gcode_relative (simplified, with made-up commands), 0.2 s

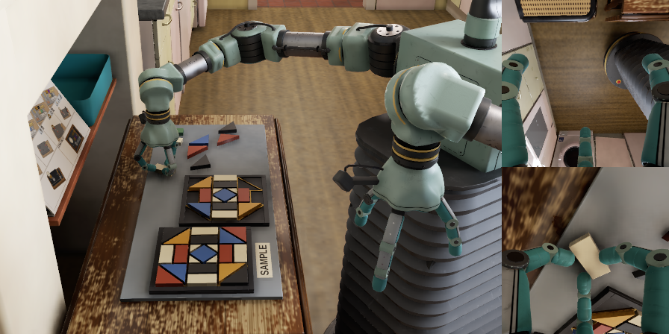R 503 -519 770, 0 0 -100, -90 43 0, 30, tips 0 -23 132, 23 13 133, -18 8 131. L 466 275 1052, 0 0 -100, 0 -100 0, 142, tips 0 82 147, 71 -41 147, -71 -41 147. Base. Camera 1002 745 1600, -44 -73 -52, -86 51 1

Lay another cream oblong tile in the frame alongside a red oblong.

T1 G91 G1 X0.2 Y3.4 Z10.2 A0.0 B0.1 C-1.0 S15.6
T1 M100 (index) 1.4 1.0 0.4
T1 M100 (middle) -0.7 0.8 1.2
T2 G91 G1 X0.0 Y-0.3 Z0.1
